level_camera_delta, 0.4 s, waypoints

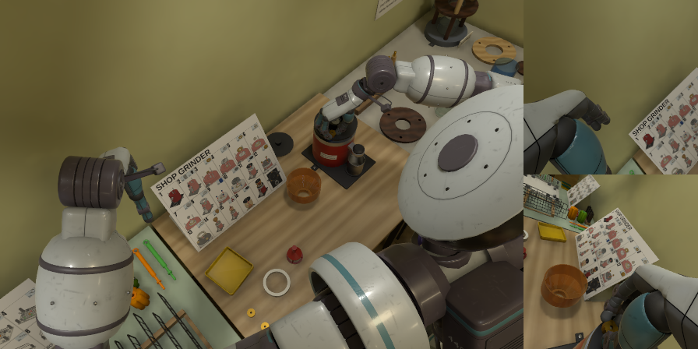R 156 996 781, -4 100 0, -99 -4 -10, 13, tips 19 42 153, 35 74 154, 9 76 154. L -342 699 411, 0 100 0, 45 0 -89, 119, tips 21 14 152, 30 -130 154, 6 -130 154. Base. Camera 1208, -7 85 53, 100 9 0

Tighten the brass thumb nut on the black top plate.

R499500499499525500488t509537483i496484494m499481491 L500500500 B500500500
